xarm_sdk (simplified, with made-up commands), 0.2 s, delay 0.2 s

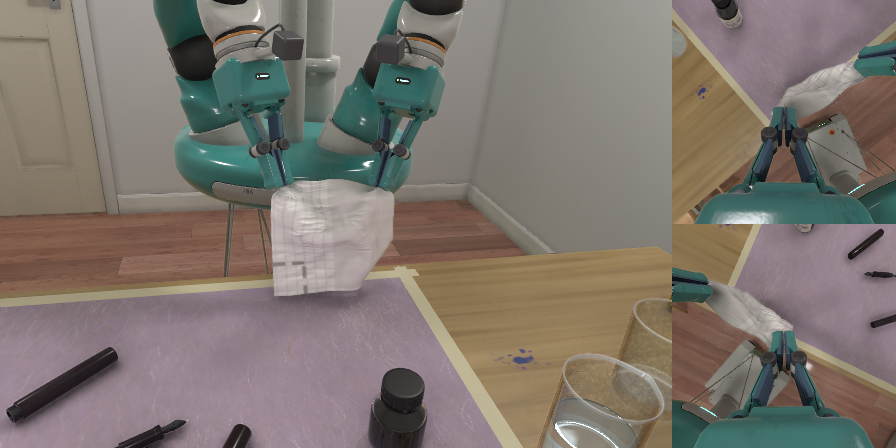R 549 48 151, 34 33 -88, 69 -72 0, 1. L 528 174 152, 42 -21 -88, -44 -90 -1, 2. Camera 1086 136 364, -89 -3 -45, -6 100 6
right.set_servo_cartesian([549.0, 48.4, 151.3, -180.0, -28.2, 43.6])
right.set_gripper_position(12)
left.set_servo_cartesian([528.5, 174.1, 152.0, -179.7, -28.1, -26.6])
left.set_gripper_position(14)

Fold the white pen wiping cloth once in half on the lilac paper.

right.set_servo_cartesian([535.7, 29.2, 169.7, -179.9, -28.2, 49.6])
right.set_gripper_position(0)
left.set_servo_cartesian([501.7, 154.4, 169.9, -180.3, -27.9, -20.3])
left.set_gripper_position(0)
